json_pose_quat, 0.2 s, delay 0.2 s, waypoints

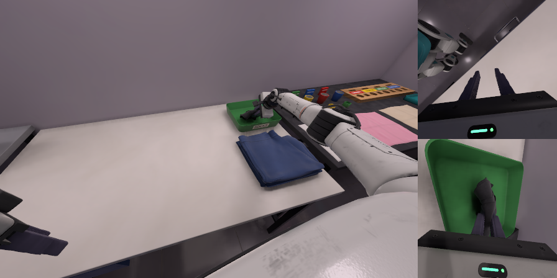R 713 -562 868, 60 -11 -79, 75 -25 61, 14. L 320 260 1012, 0 0 -100, 65 76 0, 45. Base. Head -22 45. Camera 145 -31 1370, 66 -26 -71, -37 -93 0
{"right": {"position": [0.713, -0.562, 0.868], "rotation": [0.237, 0.761, 0.563, 0.220], "gripper": 0.014}, "left": {"position": [0.320, 0.260, 1.012], "rotation": [0.003, -0.348, -0.938, -0.001], "gripper": 0.045}, "base": [0.000, 0.000, 0.000], "head": [-0.384, 0.784]}

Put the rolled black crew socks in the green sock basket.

{"right": {"position": [0.704, -0.560, 0.861], "rotation": [0.220, 0.767, 0.566, 0.208], "gripper": 0.012}, "left": {"position": [0.321, 0.260, 1.012], "rotation": [0.003, -0.352, -0.936, -0.002]}, "head": [-0.382, 0.784]}
